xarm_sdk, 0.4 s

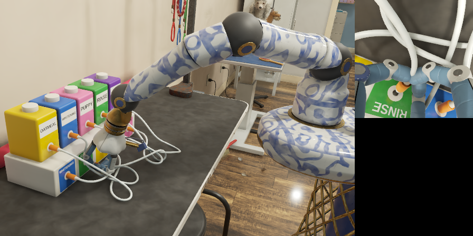R 685 56 32, 29 -13 -95, 44 90 1, 0, tips 0 -10 130, 1 0 130, -2 9 131. Base. Camera 530 909 582, -6 -91 -40, -100 4 7
arm.set_servo_cartesian([685.3, 55.7, 32.3, 179.2, 18.8, 153.4])
arm.set_gripper_position(0)
arm.move_thumb(0.0, -9.9, 130.5)
arm.move_index(0.9, 0.2, 130.3)
arm.move_middle(-2.4, 8.9, 130.8)
base.move(0.0, 0.0, 0.0)

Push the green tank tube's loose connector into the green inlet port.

arm.set_servo_cartesian([700.9, 47.4, 31.4, 179.2, 24.3, 153.4])
arm.set_gripper_position(141)
arm.move_thumb(0.0, 12.3, 112.5)
arm.move_index(-24.3, -13.9, 98.5)
arm.move_middle(17.6, -10.2, 102.7)
base.move(0.2, -0.1, 0.0)
